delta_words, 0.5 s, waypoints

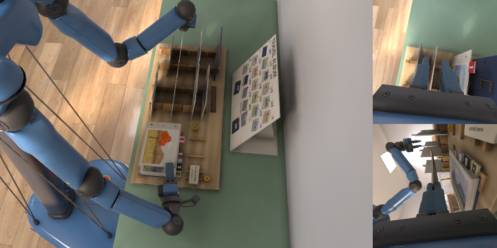R -59 1310 709, -7 1 100, 3 100 0, 2. L -9 1197 1349, -4 83 55, 99 11 -9, 24. Base. Camera 1399, 0 82 57, 100 0 0

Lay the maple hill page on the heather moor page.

R left 2 down 11 away 1 tipleft 1 close 2 L right 0 B500500500
